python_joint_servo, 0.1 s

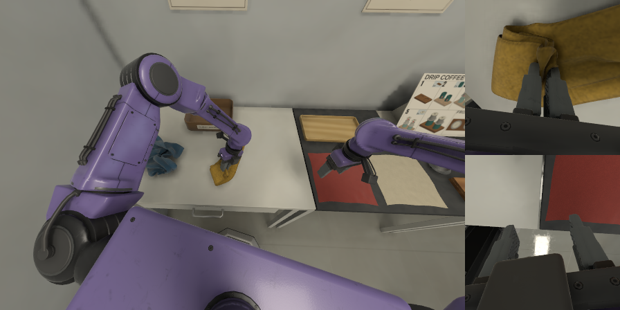R joints 136 47 32 114 -48 -72 36, 460 -251 960, 0 0 -100, 50 -87 0, 64. L joints 114 5 27 95 -30 -65 -64, 427 154 823, -26 24 -93, 69 -63 -36, 10. Torso joints 772. Base. Head 17 58. Camera 116 20 1473, 51 15 -85, 29 -96 0
right.servo_j([2.372, 0.815, 0.561, 1.990, -0.841, -1.257, 0.627])
right.gripper.move(0.064)
left.servo_j([1.997, 0.091, 0.479, 1.654, -0.519, -1.128, -1.114])
left.gripper.move(0.010)
torso.move(0.772)
base.move(0.000, 0.000, 0.000)
head.move(0.296, 1.013)

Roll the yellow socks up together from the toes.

right.servo_j([2.372, 0.815, 0.562, 1.991, -0.841, -1.257, 0.627])
left.servo_j([1.963, 0.056, 0.483, 1.585, -0.449, -1.228, -1.108])
left.gripper.move(0.005)
head.move(0.295, 1.013)
